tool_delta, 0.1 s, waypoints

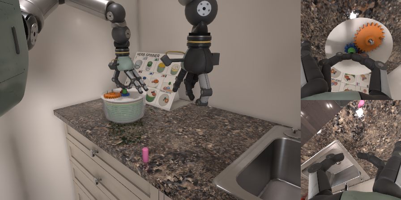R 118 186 546, -2 100 0, -22 -1 98, 30, tips 0 -25 129, 23 103 129, 0 22 131, -23 102 130. L -118 238 897, 1 100 1, -87 0 49, 0, tips 0 10 128, 23 -96 134, 0 -4 130, -23 -95 135. Base. Camera 386, -1 31 95, 100 2 0

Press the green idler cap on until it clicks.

R499500501500500500501t500500500i500500500m500500499r500501499 L500500514500500500501t500488493i500506505m500518487r500505503 B500500500
